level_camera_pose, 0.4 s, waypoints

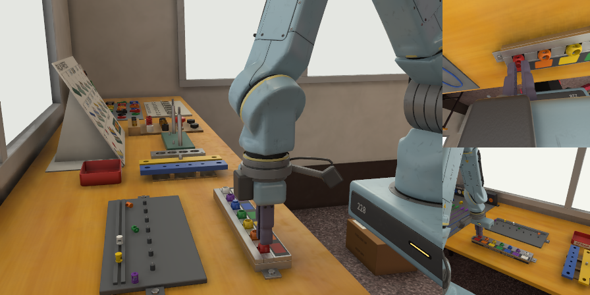R 61 274 581, 1 100 0, -21 0 98, 8. Base. Camera 321, 0 24 97, 100 1 0
R515568395501600500479500598008 B500500500

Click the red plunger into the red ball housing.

R515569395500600500480500598000
